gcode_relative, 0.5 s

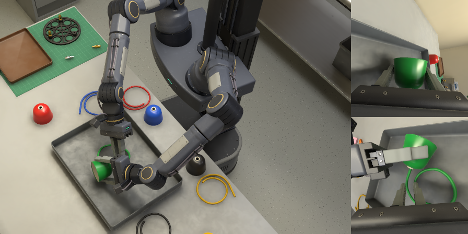R 521 343 70, 15 61 -78, 51 -72 -47, 17. L 599 367 64, 54 -68 -49, -6 -61 79, 69. Camera 835 1185 1630, -30 -48 -83, -89 45 6

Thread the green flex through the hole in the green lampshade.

T1 G91 G1 X-28.8 Y-10.0 Z-16.2 A-16.2 B-7.2 C26.6 S17.3
T2 G91 G1 X0.0 Y0.0 Z0.0 A0.0 B0.0 C0.0 S58.8
